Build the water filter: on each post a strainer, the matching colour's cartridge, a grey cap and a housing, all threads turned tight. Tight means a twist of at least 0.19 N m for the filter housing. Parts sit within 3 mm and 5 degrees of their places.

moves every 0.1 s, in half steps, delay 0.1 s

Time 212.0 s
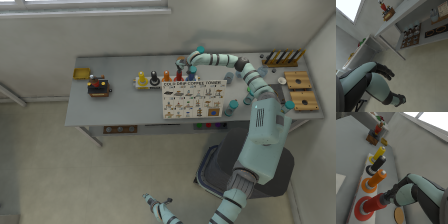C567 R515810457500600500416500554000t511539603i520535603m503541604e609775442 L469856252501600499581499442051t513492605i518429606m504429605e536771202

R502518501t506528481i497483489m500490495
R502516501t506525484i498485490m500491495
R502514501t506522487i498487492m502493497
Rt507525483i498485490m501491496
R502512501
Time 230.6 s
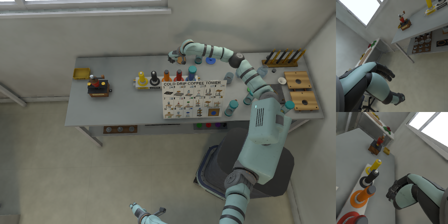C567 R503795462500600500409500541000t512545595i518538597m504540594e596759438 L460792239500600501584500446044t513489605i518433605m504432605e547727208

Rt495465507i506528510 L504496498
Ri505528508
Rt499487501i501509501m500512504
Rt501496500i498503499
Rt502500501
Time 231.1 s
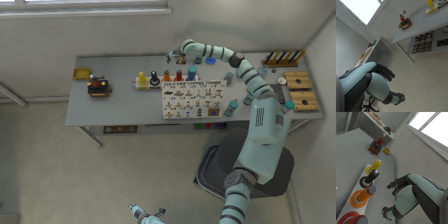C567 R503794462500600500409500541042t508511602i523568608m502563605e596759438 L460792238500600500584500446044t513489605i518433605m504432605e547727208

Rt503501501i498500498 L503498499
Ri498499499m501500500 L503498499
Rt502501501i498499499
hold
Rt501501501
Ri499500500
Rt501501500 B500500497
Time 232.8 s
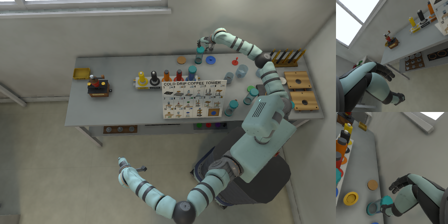C567 R554794490500600500428500569040t512513604i518565605m503566606e635759436 L439793293500600500562500421044t513489605i518433605m504432605e511727236

B503506452
B502504464
B502503477
B501501490
B502500491
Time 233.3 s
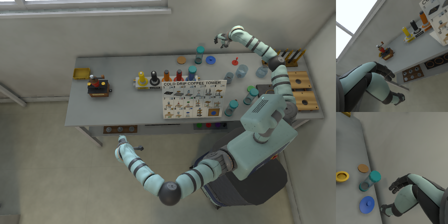C567 R583794497500600500440500580040t512513604i518565605m503566606e653759431 L437792323500600500548500412044t513489605i518433605m504432605e498727254

B505500480
B508501465
B511501453
B513501443
B515500435
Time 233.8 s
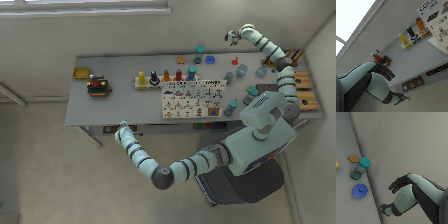C567 R604794503500600500451500587040t512513604i518565605m503566606e663759429 L437793348500600500536500407044t513489605i518433605m504432605e491727269

B516500430
B517501429
B516501431
B515500435
B514500442
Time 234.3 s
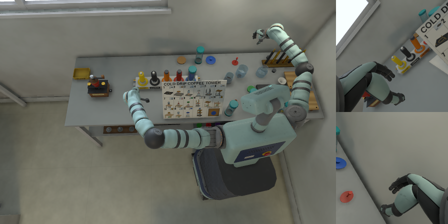C567 R648795506500600500473500596040t512513604i518565605m503566606e690759419 L449792396500600500513500401044t513489605i518433605m504432605e481727310

B511501451
B508501464
B505500477
hold
hold
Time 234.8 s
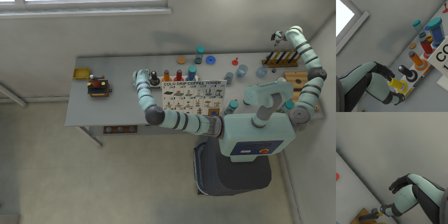C567 R679795502500600500490500599040t512513604i518565605m503566606e705759409 L463792428500600500495500400044t513489605i518433605m504432605e481727336

hold
hold
hold
hold
hold
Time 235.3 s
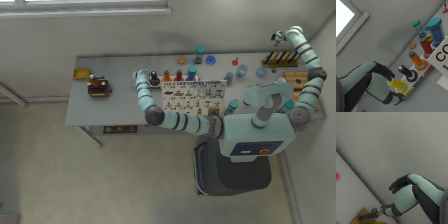C567 R678794502500600500490500599040t512513604i518565605m503566606e705759409 L463792427500600500496500400044t513489605i518433605m504432605e481727337

hold
R526496474500502500500t501502500i500498500m500497499
R555500450500506500500t501504500
R575510432500508500500t500501500i500499500
R583526428500508500500t500505500i500497500m500498500
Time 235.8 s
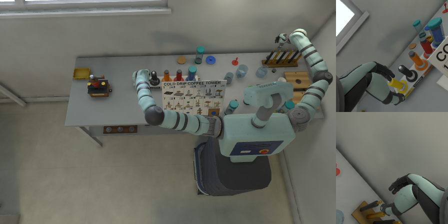C567 R686795495500600500493500600036t513515604i518564605m503564605e711759404 L463793427500600500496500400044t513489605i518433605m504432605e481727336

R566566443499506502500t500499500i500500501m500500501
R544602462499504502500
R526618479i500501500m500501500
R513622487
R508614491
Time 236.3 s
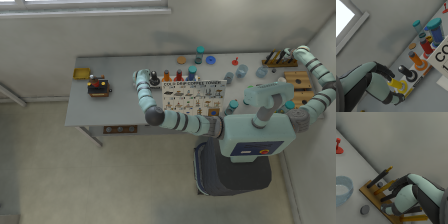C567 R699819484500600500497500600036t513515604i518564606m503564605e724766391 L463792427500600500496500400044t513489605i518433605m504432605e481727337

R505598492e489542510
R503576492500502500500
R502554497
R501528498
R499506497
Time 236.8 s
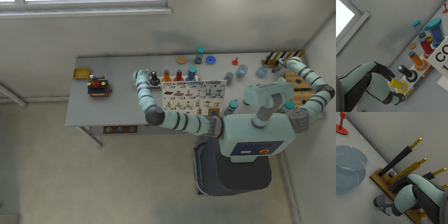C567 R700842483500600500498500600037t513515604i518564605m503564605e722776391 L463792427500600500496500400044t513489605i518433605m504432605e481727337

R499498497
hold
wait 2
R500514500
R500532500
R501536498
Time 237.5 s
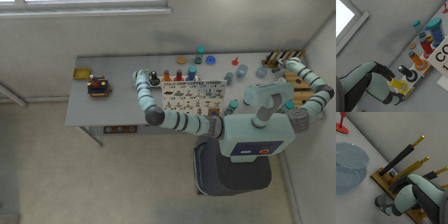C567 R700844483500600500498500600037t513515604i518564605m503564605e722778392 L463792427500600500496500400044t513489605i518433605m504432605e481727337

R501528498t500503500i500497500m500497500
R499518497t500508500i500492500m500492500
R499508497t500502500i500499500m500499500
Rt500506499i500496499m500498499
Rt500502500i500496500m500496500
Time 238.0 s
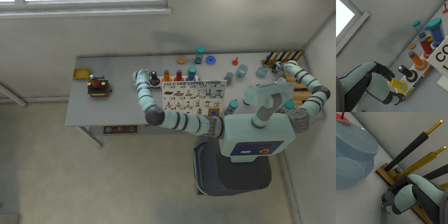C567 R700851483500600500498500600028t513519604i518559605m503560605e720782393 L463792427500600500496500400044t513489605i518433605m504432605e481727337

R501496498t500503500
Rt500498500i500501500
Rt500501500i500499500m500501500
R501494498t501506499i500496499m500500499
R499482497t501509499i500494499m500499499
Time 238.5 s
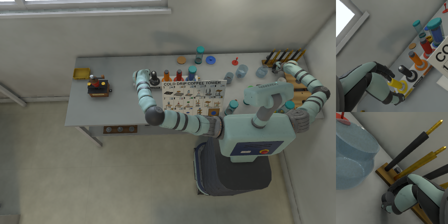C567 R700851483500600500498500600025t513519604i518558605m503557606e720782393 L463792427500600500496500400044t513489605i518433605m504432605e481727337

R499466497500498500500t500504499i500497499
R499446497500494500500t500504499i499497499
R499430497500490500500t500505499i499496499
R497410493500484500500t501507499
R492392490500482500500i500495499m500498500
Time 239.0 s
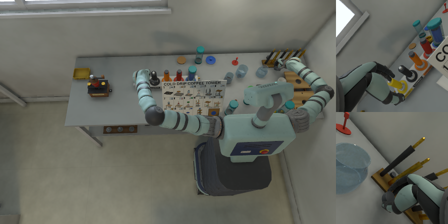C567 R700843483500600500495500600023t513521604i518556605m503557605e723777391 L463792427500600500496500400044t513489605i518433605m504432605e481727337

R487386487500480500500t501508498i500494498m500497499
R480388482500480500500t500509498i500493498
R474390478500480500500t500510498i500493498m501496499
R467392474499480502500
R458398465499480502500
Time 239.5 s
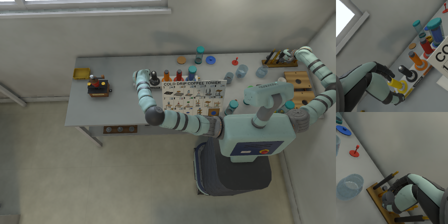C567 R695811479500600501475499597022t513522604i518556605m503556605e727763387 L463792427500600500496500400044t513489605i518433605m504432605e481727337

R449406457499480502500e503458492
R437418449497480501500e501460491
R430428442498480499500
R425440439500480500500
R420458436499480502500
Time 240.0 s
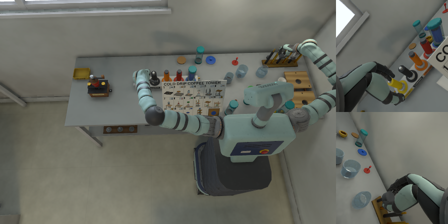C567 R682789469500600500459500591022t512522604i518556605m504556605e728752384 L463792427500600500496500400044t513489605i518433605m504432605e481727336

R422470437499480502500
R430482442499482502500
R444490454499488502500
R460494466499492502500
R479496481499494502500
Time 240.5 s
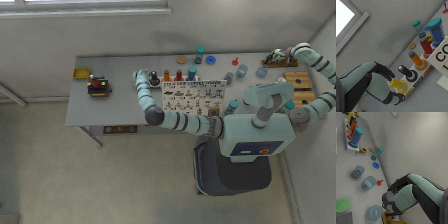C567 R660780452501600501443500582022t512522604i518556605m504556605e728748384 L463792427500600500496500400044t513489605i518433605m504432605e481727337

Rt502510498m500497499
hold
hold
B499500497
B498498489
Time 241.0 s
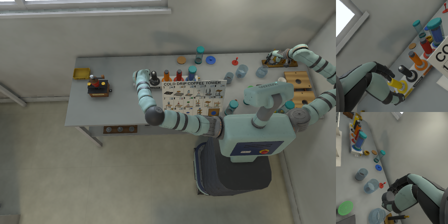C567 R657780450500600500441500581022t513522604i518556605m504556605e727748384 L463792427500600500496500400044t513489605i518433605m504432605e481727337

B496496477
B493495465
B491494454
B489492445
B487491438
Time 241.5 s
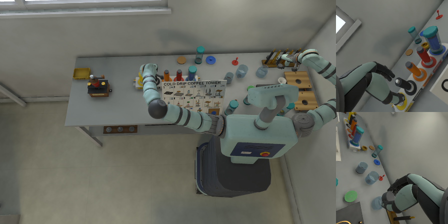C567 R672780441500600500450500587022t513522604i518556605m504556605e735748368 L477793439500600500485500401044t513489605i518433605m504432605e485727347

B486490432
B486490427
B485490425
R499498497 B485489426
B485489428
